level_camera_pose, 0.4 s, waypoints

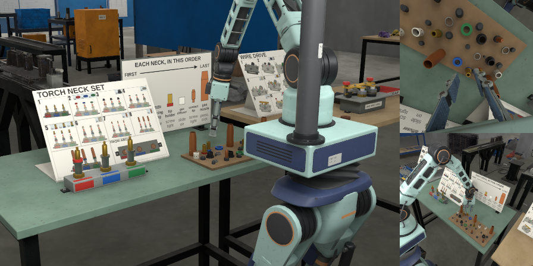R 51 493 1769, -14 99 6, -12 5 -99, 38. Base. Camera 586, 0 28 96, 100 0 0
R513623692486599506488505401038 B500500500

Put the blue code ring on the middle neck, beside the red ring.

R518632697486599507489505401038
